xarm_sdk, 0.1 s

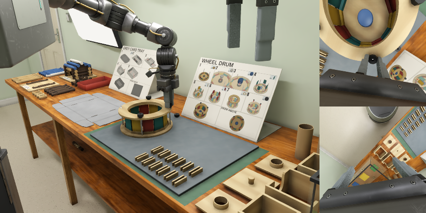R 539 -285 472, 0 0 -100, 0 100 0, 110. L 494 441 116, 0 0 -100, 62 78 0, 24. Base. Camera 358 -732 552, 7 93 -35, 99 -10 -6
right.set_servo_cartesian([538.9, -284.9, 471.6, 180.0, 0.0, 180.0])
right.set_gripper_position(850)
left.set_servo_cartesian([494.2, 440.8, 116.4, -180.0, 0.2, 141.7])
left.set_gripper_position(184)
base.move(0.0, 0.0, 0.0)

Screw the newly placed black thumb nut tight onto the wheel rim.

right.set_servo_cartesian([539.7, -284.2, 471.6, 180.0, 0.0, 180.0])
left.set_servo_cartesian([494.4, 441.1, 114.3, -180.0, 0.1, 140.6])
left.set_gripper_position(0)
base.move(0.1, 0.0, 0.0)
